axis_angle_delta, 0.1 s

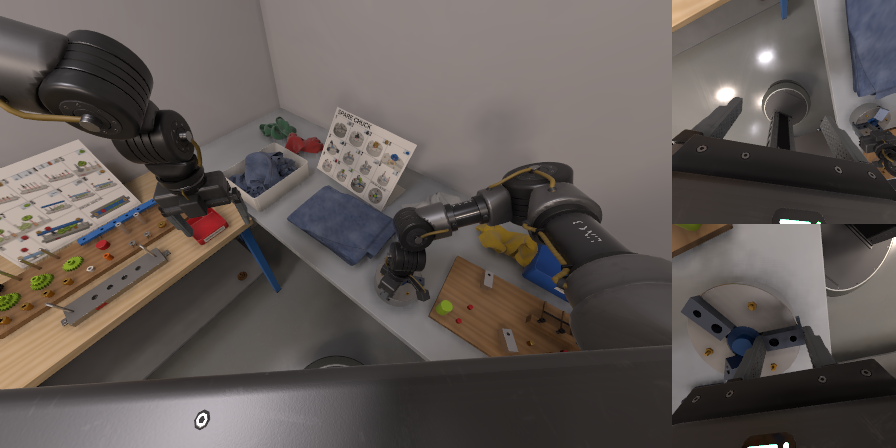R 377 -191 70, 0 0 -100, -70 71 0, 52. L 431 238 369, 0 0 -100, 22 -97 0, 110. Base. Camera 124 -4 761, 60 -3 -80, -6 -100 0

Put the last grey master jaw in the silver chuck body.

right position: 0.2 -0.2 0.1; rotation: -0.88 0.39 0.27 0.1; gripper: 4.2
left position: 0.0 0.0 0.0
base: 0.0 0.0 0.0
